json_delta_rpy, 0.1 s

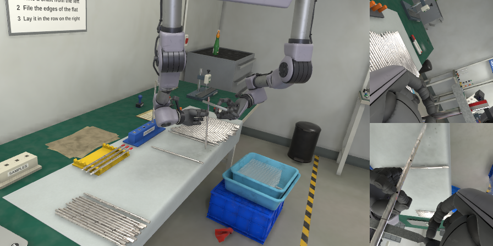R 201 -58 239, -14 95 29, -38 22 -90, 0, tips 15 35 109, 21 54 110, 5 45 62, -12 43 56, -28 40 51. L 268 -56 183, -26 -96 12, -91 28 31, 0, tips 15 -37 108, 21 -53 109, 5 -45 63, -12 -43 56, -28 -40 51. Base. Camera -940 415 646, 89 -27 -38, -24 -96 11

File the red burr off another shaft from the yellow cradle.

{"right": {"position": {"x": -0.8, "y": -0.3, "z": 0.1}}}
